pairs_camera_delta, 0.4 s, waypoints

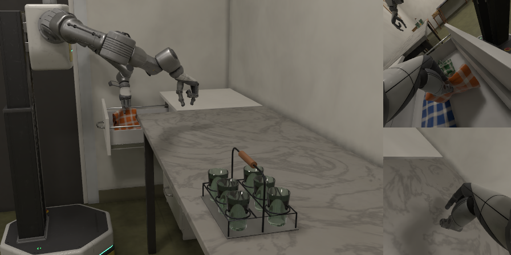R -19 -113 1910, 0 96 26, 85 -14 51, 17, tips 15 27 134, 16 74 136, 7 47 80, -11 43 71. L -413 -102 2617, 2 98 21, -26 -20 95, 0, tips 17 -42 136, 17 -59 137, 7 -49 68, -11 -47 60. Base. Camera 1319, 0 -96 -26

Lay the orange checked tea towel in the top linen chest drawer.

R: position x=+0 y=+0 z=+0 grip=+1 thumb thumb_x=+0 thumb_y=+0 thumb_z=+0 index index_x=+0 index_y=+0 index_z=+0 middle middle_x=+0 middle_y=+0 middle_z=+0 ring ring_x=+0 ring_y=+0 ring_z=+0 | L: position x=-11 y=+30 z=+50 rotation rx=+6.5 ry=-0.4 rz=+1.5 grip=+1 thumb thumb_x=+3 thumb_y=-22 thumb_z=-8 index index_x=+4 index_y=+22 index_z=-9 middle middle_x=+0 middle_y=+0 middle_z=+0 ring ring_x=+0 ring_y=+1 ring_z=+0 | base forward=+0 left=+0 turn_left=+0.0
